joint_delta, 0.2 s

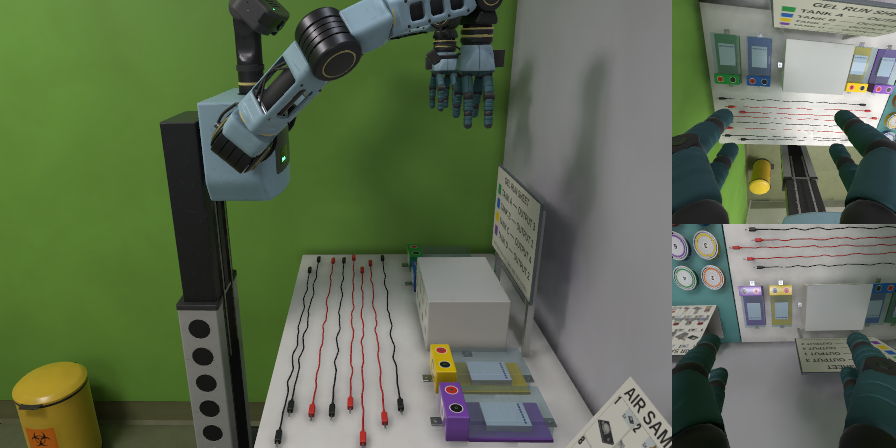R joints 139 23 -127 61 -46 102 117, 530 -208 607, 0 0 -100, 0 100 0, 112, tips 19 -66 131, 19 66 131, -19 66 131, -19 -66 131. L joints 136 26 -122 67 -48 96 -53, 531 182 580, 1 -6 -100, 8 -100 6, 92, tips 19 54 131, 19 -54 131, -19 -54 131, -19 54 131. Torso joints 856. Base. Camera 323 -1250 763, -6 94 -34, 100 5 -2

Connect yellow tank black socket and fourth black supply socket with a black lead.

R500500500499500500500500 L474526504491520440557480t500489500i500511500m500511500r500489500
